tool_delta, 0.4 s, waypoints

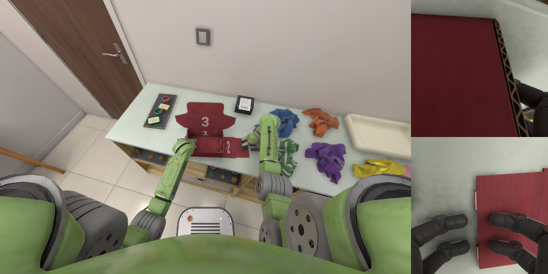R 263 755 403, -15 99 0, -99 -15 4, 24, tips 18 -20 130, 18 20 130, -18 20 130, -18 -20 130. L -107 739 432, -4 79 61, -100 -4 -1, 4, tips 18 13 130, 18 -8 129, -18 -9 130, -18 12 130. Base. Head 0 57. Camera 760, 0 84 54, 100 0 0

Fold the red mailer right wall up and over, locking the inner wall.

R505509510500500501499t500500500i500500500m500500500r500500500 L501500500500499500496t500487492i500519487m500520486r500479485 B500500500 E500500
